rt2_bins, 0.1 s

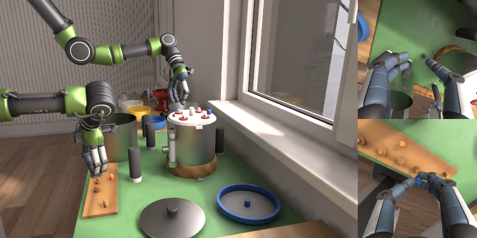R 337 -120 81, 0 0 -100, 58 -81 1, 5, tips 0 -12 145, 12 9 146, -12 12 146. L 657 210 203, 0 0 -100, 44 -90 0, 33, tips 0 25 146, 12 -25 146, -12 -25 147. Base. Camera 450 -850 452, 18 94 -29, 98 -19 -1

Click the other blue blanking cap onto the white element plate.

0 137 137 140 129 128 127 255 128 129 127 128 126 127 128 127 127 128 128 128 128 128 128 189 128 128 128 128 128 128 128 128 128 128 128 128
